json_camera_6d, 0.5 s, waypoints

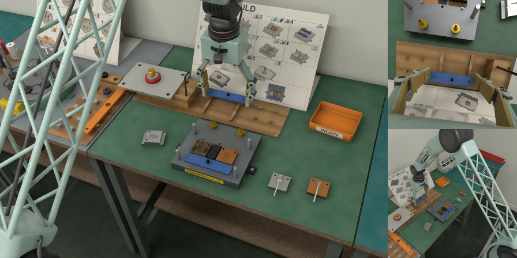R 108 -110 1281, 9 69 72, -90 -25 36, 139. Base. Camera 1672, -9 -69 -72
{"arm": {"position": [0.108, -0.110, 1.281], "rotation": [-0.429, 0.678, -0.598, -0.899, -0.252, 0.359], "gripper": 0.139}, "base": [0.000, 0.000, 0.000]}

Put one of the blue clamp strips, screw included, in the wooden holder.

{"arm": {"position": [0.110, -0.102, 1.288], "rotation": [-0.429, 0.676, -0.599, -0.899, -0.252, 0.359], "gripper": 0.130}, "base": [0.000, 0.000, 0.000]}
